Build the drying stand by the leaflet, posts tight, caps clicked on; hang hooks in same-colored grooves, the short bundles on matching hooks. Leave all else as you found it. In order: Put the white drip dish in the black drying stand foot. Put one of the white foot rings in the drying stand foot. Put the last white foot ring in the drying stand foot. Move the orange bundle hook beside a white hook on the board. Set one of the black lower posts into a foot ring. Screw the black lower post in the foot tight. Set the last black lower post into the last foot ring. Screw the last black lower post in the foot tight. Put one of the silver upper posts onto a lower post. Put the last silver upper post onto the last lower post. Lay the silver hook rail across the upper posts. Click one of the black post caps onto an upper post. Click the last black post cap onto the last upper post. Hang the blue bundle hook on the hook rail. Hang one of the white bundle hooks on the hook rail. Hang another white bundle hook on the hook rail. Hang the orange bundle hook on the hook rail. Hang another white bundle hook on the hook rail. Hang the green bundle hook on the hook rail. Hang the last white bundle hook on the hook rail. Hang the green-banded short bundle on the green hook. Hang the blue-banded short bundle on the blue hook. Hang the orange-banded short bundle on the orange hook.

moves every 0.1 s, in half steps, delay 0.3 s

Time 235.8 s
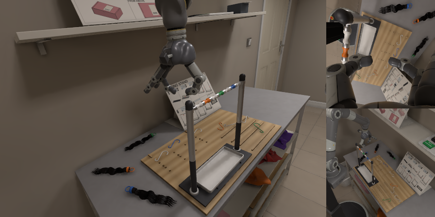C524 R509554395500600500413500550036t500469658i530625657m500529660r470624657e574425356

R491602582502494502500
R492604578502494502500
R488606575502494502500
R486608573501494504500
R487610571503496504500
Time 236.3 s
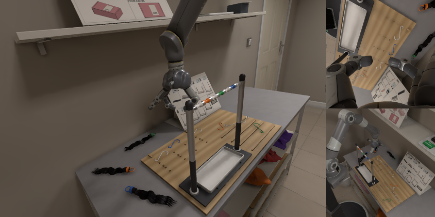C524 R508582418500600500409500542036t500469658i530625657m500529660r470624657e559444376

R485610567504498503500
R484608562502498502500
R485598554502498502500
R488584545
R490560533
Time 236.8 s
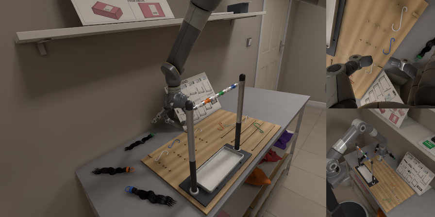C524 R504612438500600500407500538036t500469658i530625657m500529660r470624657e551472393

R491540519502498502500
R495518509
R500506502502500502500
R500498500
hold
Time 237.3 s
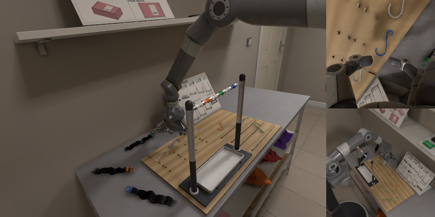C524 R501630447500600500407500536036t500469658i530625657m500529660r470624657e549489399

hold
hold
R500520500
R500540500
R500546500
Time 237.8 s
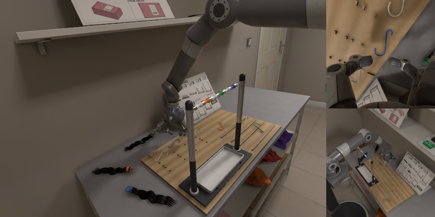C524 R501630447499600501407498536036t500469658i530625657m500529660r470624657e550488399

R500540502502502502500
R502530498
R500516498
R500506500
R500502500
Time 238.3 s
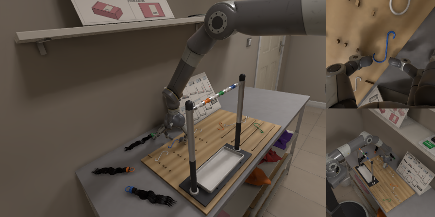C524 R501641447498600501407498537036t500469658i530625657m500529660r470624657e549497400

Rt500499500
hold
Rt500504500m500496500
Rt500505500m500495500
hold
Rt500504500m500495500
Rm500495500
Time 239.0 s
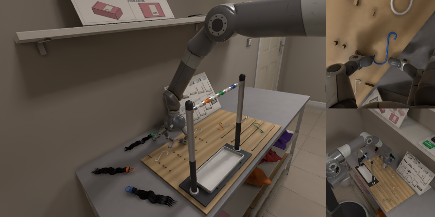C524 R502641447498600501407498537030t500472658i530625657m500525660r470624657e549498400

Rt500499500m500499500
Rt500500499i500499501m500498498r500499501
Rt500501499i500495504m500496498r500495504
Ri500492507m500496498r500493506
Rt500503499i500492507m500495498r500492506
Ri500492506r500492506
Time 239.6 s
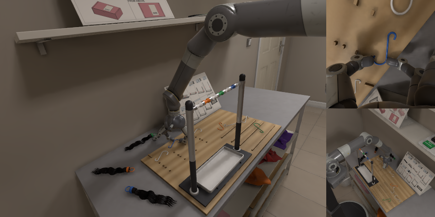C524 R501641447498600501407498537027t500473657i530622660m500523660r470622659e549498400

Ri500494505r500492506
Ri500495504r500492505
R500498500i500495504r500492505
R500480500i500498502r500492505
R502460498
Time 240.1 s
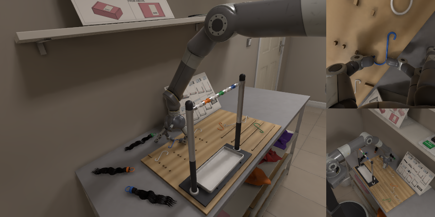C524 R501641447498600501407498537027t500473657i530612667m500523660r470610668e549498400

R507446495500502500500r500495503
R513442490498506500500r500496503
R525426481498512500500
R538412471498516498500
R545398464498518498500e517390462
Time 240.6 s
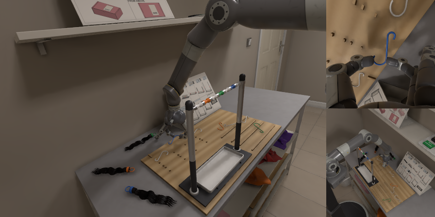C524 R503630446498600501408497539027t500473657i530609670m500523660r470602673e550487399

R548390460498520498500
R548388460498520498500
R549388462498520498500
R547388462498518498500
R544386459496518497500
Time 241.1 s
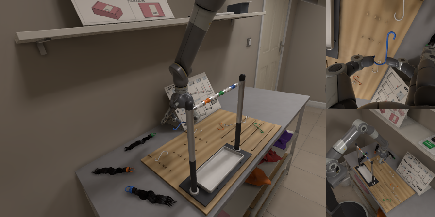C524 R515602436498600502416497554026t500473657i530609670m500523660r470601674e557456388

R543386461496516497500
R541386461498514498500
R541386461499514496500
R542388459497514496500
R548400454496516497500
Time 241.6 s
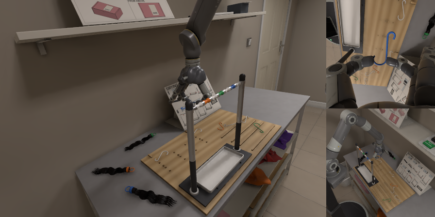C524 R528568425497600502427497568026t500473657i530609670m500523660r470601674e573430372

R557414447498520498500
R571434437499524496500
R578456430497528496500
R569480436496526497500
R555496451498520498500
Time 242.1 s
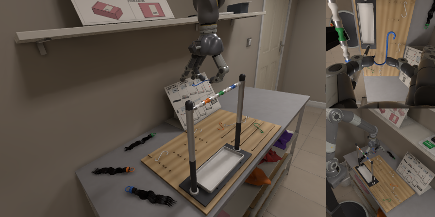C524 R542545411498600501439498579026t500473657i530609670m500523660r470601674e596414354

R532514474499512496500
R511524491
R500520498
hold
hold
